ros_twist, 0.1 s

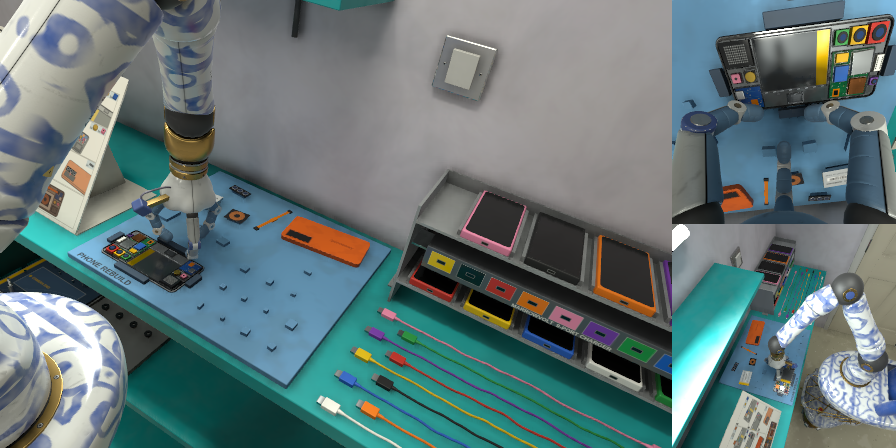R 447 78 839, -1 4 -100, 60 80 3, 51, tips 0 -34 140, 29 17 139, -29 17 139. Base. Camera -34 -390 1375, 76 30 -57, 47 -87 17

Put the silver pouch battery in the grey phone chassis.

twist: {linear: {x: 0.177, y: 0.139, z: 0.014}, angular: {x: 0.14, y: 0.04, z: -0.34}}
gripper: {position: 0.059}
thumb: {thumb_x: 0.000, thumb_y: 0.000, thumb_z: 0.000}
index: {index_x: 0.000, index_y: 0.000, index_z: 0.000}
middle: {middle_x: 0.000, middle_y: 0.000, middle_z: 0.000}
cmd_vel: {linear: {x: 0.000, y: 0.000}, angular: {z: 0.00}}
